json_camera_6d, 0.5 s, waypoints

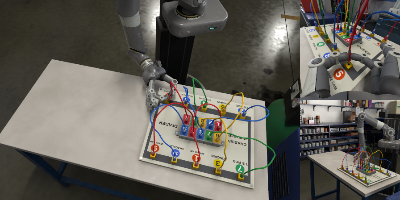R 89 -13 1041, 54 82 -20, -81 45 -37, 4, tips 0 -16 158, 30 96 176, 0 12 160, -30 96 176. Base. Camera 919, 0 -56 -83
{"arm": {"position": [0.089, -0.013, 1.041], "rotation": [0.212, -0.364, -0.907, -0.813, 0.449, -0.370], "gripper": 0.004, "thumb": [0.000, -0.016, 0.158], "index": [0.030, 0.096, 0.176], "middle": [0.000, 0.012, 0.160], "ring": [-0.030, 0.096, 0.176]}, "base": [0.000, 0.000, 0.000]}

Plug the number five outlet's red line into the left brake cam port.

{"arm": {"position": [0.085, -0.011, 1.051], "rotation": [0.212, -0.363, -0.907, -0.813, 0.449, -0.370], "gripper": 0.000, "thumb": [0.000, 0.000, 0.149], "index": [0.030, 0.095, 0.176], "middle": [0.000, -0.014, 0.141], "ring": [-0.030, 0.096, 0.176]}, "base": [0.000, 0.000, 0.001]}
